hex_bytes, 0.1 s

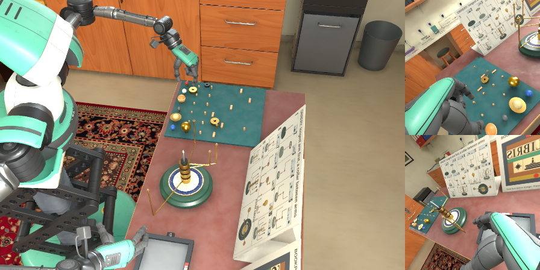R -233 946 519, -14 48 87, 96 27 1, 96, tips 15 -12 123, 21 106 124, 4 106 125, -13 107 122, -28 104 102. L -82 986 1165, -6 98 -16, -91 1 41, 30, tips 15 -16 124, 15 -78 125, 6 -43 74, -10 -40 66, -21 -39 59. Base. Camera 1869, -2 74 67, 100 2 0

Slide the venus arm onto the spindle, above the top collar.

80080080080080080000080080080080080080080080080080080080080080080071C8668838067EE7D2B10800800800800800800800800800800800800800800800800800800
